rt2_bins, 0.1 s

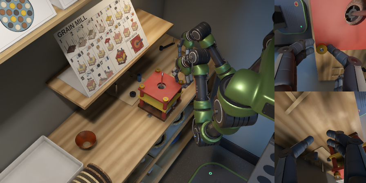R 534 -262 140, 8 15 -98, -87 49 0, 29, tips 0 -24 145, 12 23 146, -12 23 146. L 432 -78 167, 1 0 -100, 99 -15 1, 28, tips 0 24 146, 12 -22 146, -12 -21 146. Base. Camera -58 991 1427, 38 -53 -76, -81 -59 1

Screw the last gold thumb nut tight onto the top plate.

0 128 127 128 128 128 128 196 128 128 128 128 128 128 128 128 128 128 127 128 128 126 149 235 128 128 128 128 128 128 128 128 128 128 128 128
